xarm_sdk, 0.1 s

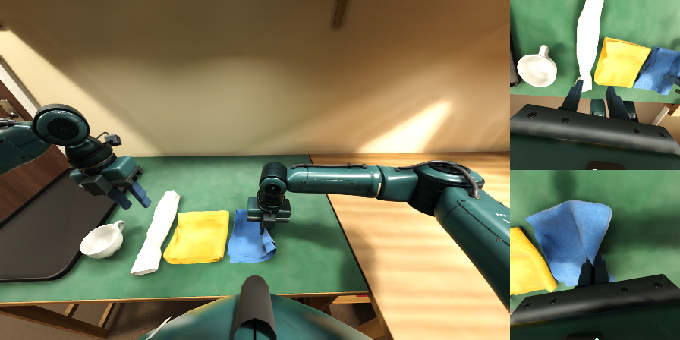R 404 -29 833, 0 7 -100, 0 -100 -7, 4. L 392 293 973, 0 -16 -99, -1 -99 16, 43. Base. Head 0 40. Camera 114 0 1311, 77 0 -64, 0 -100 0
right.set_servo_cartesian([404.0, -28.7, 833.3, -176.0, 0.2, -0.1])
right.set_gripper_position(29)
left.set_servo_cartesian([391.7, 292.6, 973.4, 170.6, 0.2, -0.4])
left.set_gripper_position(330)
base.move(0.0, 0.0, 0.0)
head.move(0.0, 40.0)

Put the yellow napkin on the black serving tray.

right.set_servo_cartesian([404.1, -25.7, 849.4, -176.9, 0.2, -0.1])
right.set_gripper_position(0)
left.set_servo_cartesian([391.7, 293.0, 973.1, 170.6, 0.2, -0.4])
base.move(0.0, -0.1, 0.0)
